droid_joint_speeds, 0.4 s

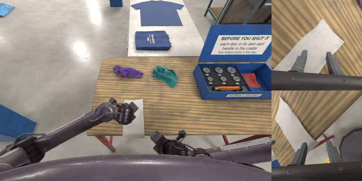R joints 46 56 -124 126 28 -49 -50, 281 -96 69, 48 30 -82, -53 -65 -55, 44. L joints 21 30 -60 109 -37 -74 -37, 419 36 92, 46 -4 -89, 60 -72 34, 44. Torso joints 910. Base. Head 0 56. Camera 125 -1 749, 56 0 -83, 0 -100 0

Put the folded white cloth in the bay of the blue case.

[-0.52, -0.27, 0.03, -0.15, 1.23, 0.03, -0.60, 0.60, 0.80, 0.49, -1.41, 0.38, 1.25, 0.00, 0.42, 0.60, 0.000, 0.000, 0.000, 0.000, 0.00, 0.00]
